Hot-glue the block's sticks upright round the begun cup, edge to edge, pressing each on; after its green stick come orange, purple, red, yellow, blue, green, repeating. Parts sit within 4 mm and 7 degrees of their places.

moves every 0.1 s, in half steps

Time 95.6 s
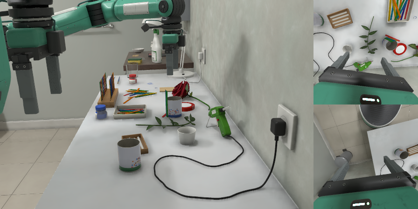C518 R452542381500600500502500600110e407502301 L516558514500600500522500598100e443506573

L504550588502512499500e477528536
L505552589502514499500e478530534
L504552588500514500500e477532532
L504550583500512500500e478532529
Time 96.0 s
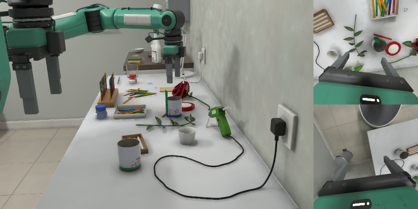C518 R452542381500600500502500600110e407502301 L517570534500600500531500595100e437512582

L505542573500510500500e484526521
L503530554502508499500e491516512
L501518534502504499500e494508506
L499506514
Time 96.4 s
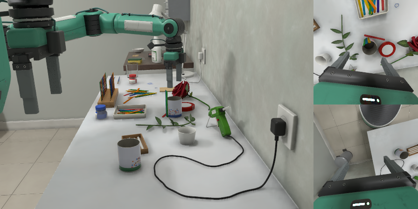C518 R452542381500600500502500600110e407502301 L518578547500600500537500593100e434516586

hold
hold
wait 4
L497496499
hold
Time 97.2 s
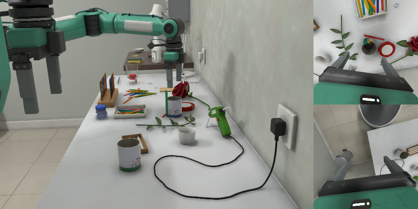C518 R452542381500600500502500600110e407502301 L518578546500600500537500593100e434516586

hold
L497498499
hold
L497498502
L496504509
L494516517
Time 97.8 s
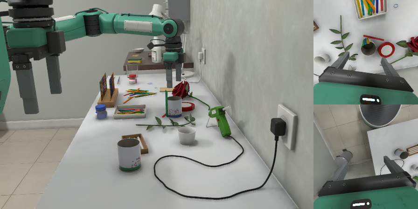C518 R452542381500600500502500600110e407502301 L518579548500600500537500593100e433516586

L494540517
L495562515
L498574508
L499572503499500498497e507524496
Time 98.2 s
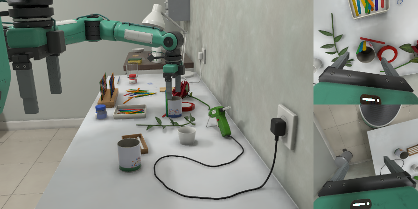C518 R452542381500600500502500600110e407502301 L518593550500600500537500593099e433522588

L499554498
L497534499500500500497
L497516499
L497502499500500500497
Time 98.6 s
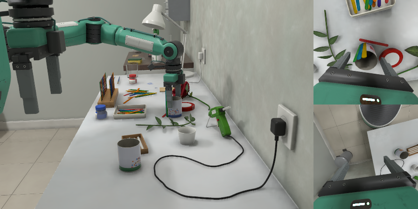C518 R452542381500600500502500600110e407502301 L518599550500600500537500593091e434525587

hold
L498496501499500498497
hold
L497498499500500500497
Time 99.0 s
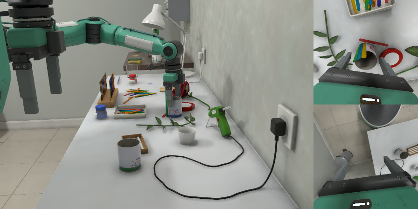C518 R452542381500600500502500600110e407502301 L518599550500600499537500593085e433525587

hold
L499498498500500500497
hold
L498498501500500500497
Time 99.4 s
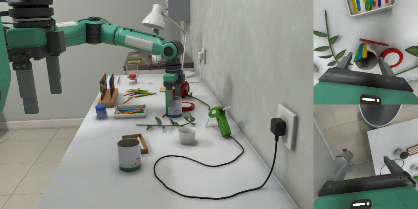C518 R452542381500600500502500600110e407502301 L518599550500600499537500593079e434525587

hold
L497498499502500499497
hold
L498498501500500500497
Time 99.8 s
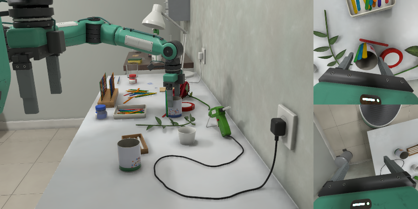C518 R452542381500600500502500600110e407502301 L517599550500600500537500593076e434525587

hold
L500498500500500500497
L499498498
L497498499500500500497
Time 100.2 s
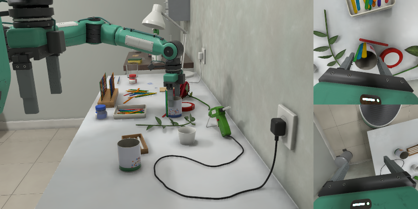C518 R452542381500600500502500600110e407502301 L518599550500600500537500593067e434525587

hold
L497498499500500500497
hold
L497498499500500500497
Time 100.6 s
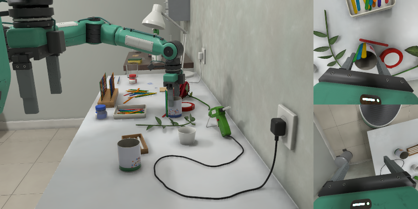C518 R452542381500600500502500600110e407502301 L517599550500600500537500593064e434525587

hold
hold
L500498500500502500497
L500496500500506500500
L497494499500510500500
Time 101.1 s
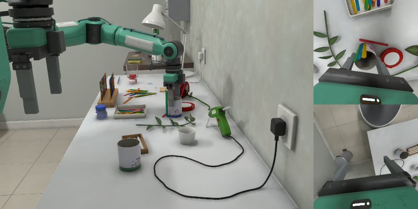C518 R452542381500600500502500600110e407502301 L518599550500600500539500592062e434525587

L497490499499520498500
L501490497499528498500
L502490496500534500500
L504492495502538499500
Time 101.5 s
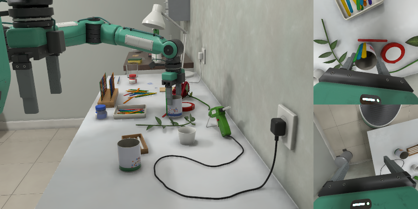C518 R452542381500600500502500600110e407502301 L518598550500600499556500583062e434525587

L506494494502538499500
L508498493500538500500e515498487
L509498492500538500500
L508498491500538500500
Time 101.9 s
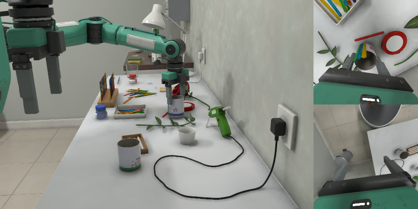C518 R452542381500600500502500600110e407502301 L520597548500600500578500563062e436524585

L505500493500536500500
L504504495502536499500
L501506497502536499500
L501506497500532500500
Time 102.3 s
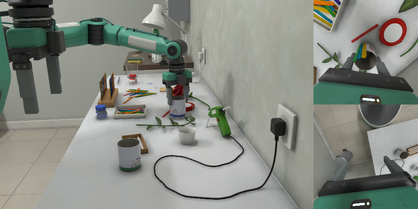C518 R452542381500600500502500600110e407502301 L521598547500600500591500542062e437526584

L500504500500524500500
L500502500500514500500
L498500501500506500500
hold
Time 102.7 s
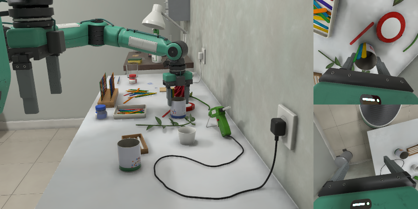C518 R452542381500600500502500600110e407502301 L522599547500600500596500527062e437527584

hold
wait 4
R497498502
R495500507502502503500
R490502515507506508500
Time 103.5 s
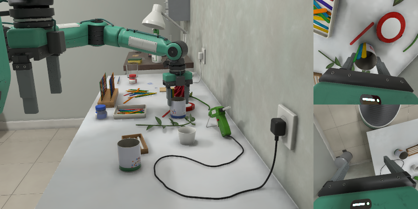C518 R452542382498600501503499600110e407502301 L521599547500600500596500527062e437527584

R487502521509510511500
R483502526511512515500
R478502534513514518500
R476502542516518523500
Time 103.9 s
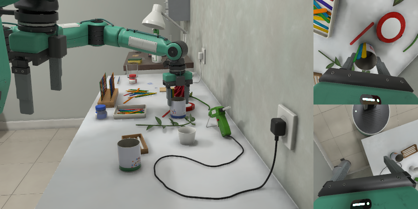C518 R448543389487599511514491599110e409502302 L521599547500600500596500527062e437527584

R472500548517522529500
R469494555517524534500
R465488559517528538500
R465482564519532545500
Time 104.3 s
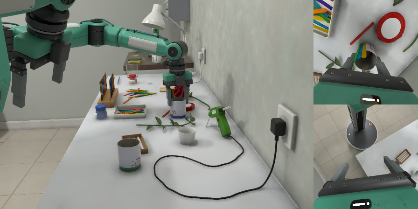C518 R442541401465589528536485592110e414503305 L521599547500600500596500527062e437527584

R466474568517534550500e532518516
R467466572514536557500e536520518
R470456573512536565500e537522520
R477446573509538571500e537524520 Le504494495
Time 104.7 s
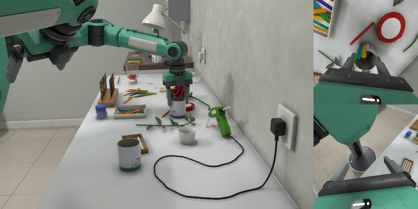C518 R435533417441564549564500577110e421507308 L521599547500600500596500527062e437527584

R486436572505538578500e538528522
R497428571502534584500e539530524
R512422565499532591500e537534525
R527418563496528597500
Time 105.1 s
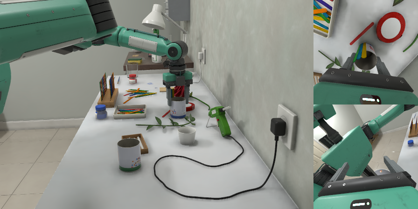C518 R437517432428519567567544559110e429512313 L522599547500600500596500527062e437526584

R545418557494524605500
R562422552491518609500
R582428545491512613500e536552530
R597438541492504618500
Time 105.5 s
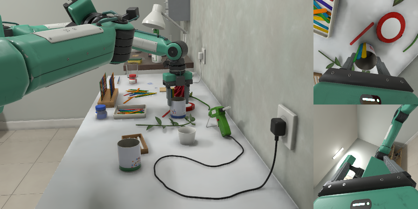C518 R452501443443467575515586549110e437521319 L521599547500600500596500527062e437525584

R614454534491496621500
R623472529494488621500
R624488530497482619500
R619500535501474617500e531544547
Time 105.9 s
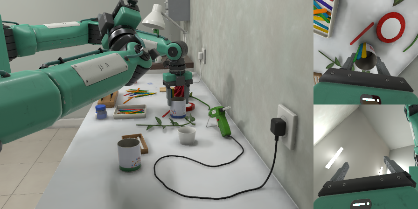C518 R479496450482434573436564542110e444531327 L521599547500600500596500527062e437525584

R614512538506466614500e532530548
R607526542510464610500e532526551
R605540546514464608500e530528552
R599550547517462606500e526530554
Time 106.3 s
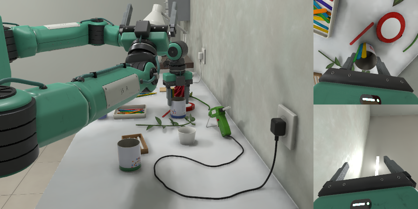C518 R501501458516428567403500523110e451537337 L522599547500600500596500527062e437526584

R588564549519462602500e524530553
R576574548522464598500e521522548
R566582550524466594500e519524549
R558586552527470591500e517524550
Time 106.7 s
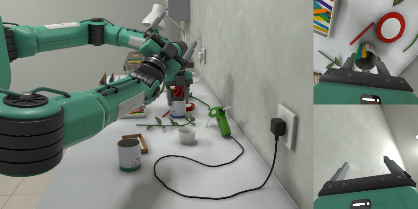C518 R519517469548441565428431490110e455543348 L522599547500600500596500527062e437526584

R546588552528472588500e515526549
R533588553528474585500e513522546
R522586550530476580500e510518541
R514584548529480574500e509522543
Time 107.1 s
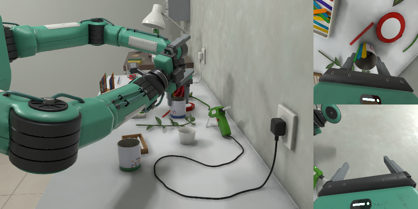C518 R528539482567465566494409458110e458548358 L522599547500600500596500527062e437526584

R507578544526484568500e507520540
R502572543525486564500e505518536
R495564540525488559500e504518535
R491558537521490553500e504514530
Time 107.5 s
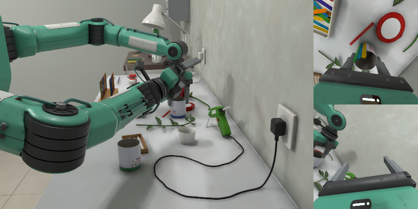C518 R529555492571485569539428443110e459552365 L522599547500600500596500527062e437525584

R490550531520492546500e503508526
R488544528518492540500e502510524
R488536523514494533500
R490528519512496528500
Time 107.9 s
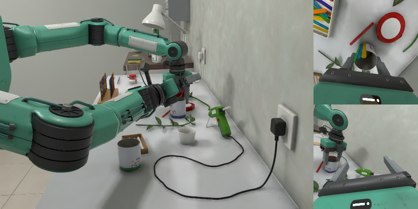C518 R527564498570496571560450438110e460555370 L522599547500600500596500527062e437526584

R492518514508498521500
R493512508505498513500
R495506503504500507500
hold
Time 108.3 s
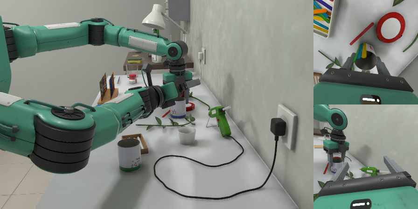C518 R526567500570500571565458436110e460556372 L522599547500600500596500527062e437526584

R497498499500500500500
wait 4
R496496498
R495494496
hold
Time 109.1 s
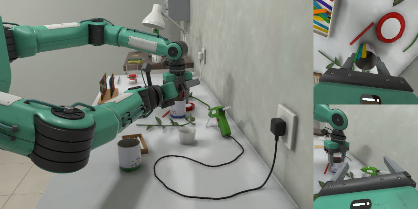C518 R526567500570500572565458437110e460556372 L522599547500600500596500527062e437526584

hold
R499498498500500500460 L498498497500500500530
R499498498500500500460
R499498498500500500470
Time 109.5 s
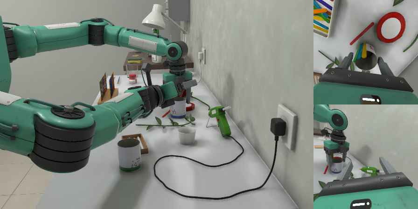C518 R526567500570500572565458437074e460556372 L521600547500600500596500527088e437526584

hold
hold
L497488499
L497474499
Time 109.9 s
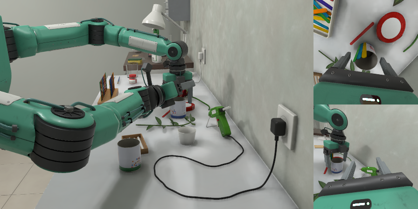C518 R526567500570500572565458437065e460556372 L521599547500600500596500527092e437525584

L499446498
L499418498
L506408487e507464489
L520416467500500500497e524464470
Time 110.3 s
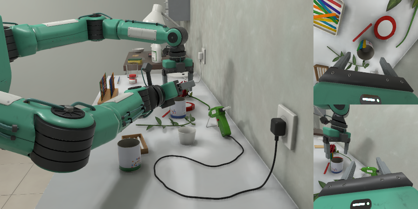C518 R526567500570500572565458437065e460556372 L522584547500600499596500527092e437520584

Re502494503 L540444442
L557476423502502499497
L566492411
L565498409500500500497
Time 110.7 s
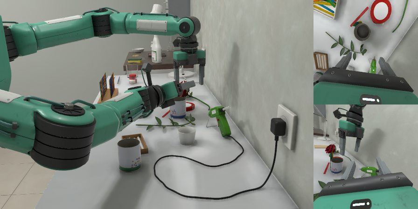C518 R526567500570500572565458437065e460555372 L532577534500600500596500526086e448516570

L565498409
L566498411499500498497
L560508417501502497500
L552526426502502499497
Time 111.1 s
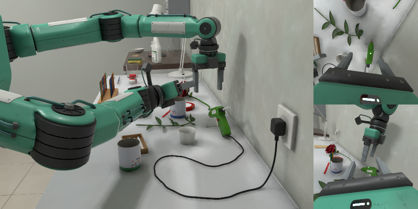C518 R526567500570500572565458437065e460555372 L548577512500600499597500526080e461519546

L535536452
L514536480501500497497
L500522500
L495508503499500498497
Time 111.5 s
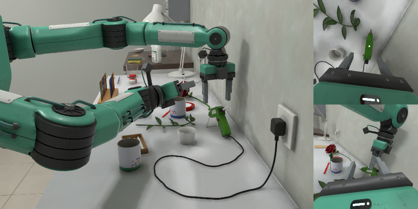C518 R526567500570500572565458437065e460555372 L553585506500600500597500526074e464524536

hold
L498498497500500500497
Le503496482
L497498499500500500497
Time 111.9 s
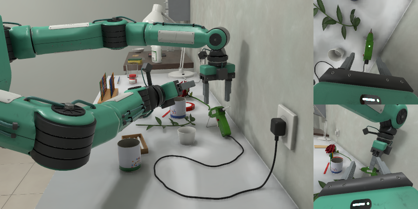C518 R526567500570500572565458437065e460555372 L553585505500600500597500526068e464524535

hold
L495498499500500500497
hold
L497498499500500500497
